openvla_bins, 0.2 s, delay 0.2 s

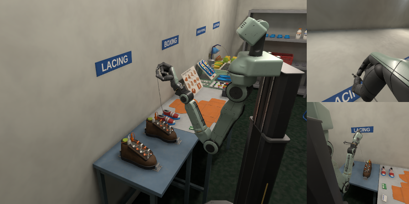R 15 -206 1370, -97 -24 0, 23 -93 29, 0, tips 24 43 129, 25 67 130, 8 54 76, -13 52 67. Base. Camera 1002, -1 -90 -43

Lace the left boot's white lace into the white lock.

122 159 105 139 123 120 0 128 128 128 128 128 128 128 128 128 128 128 128 128 128 128
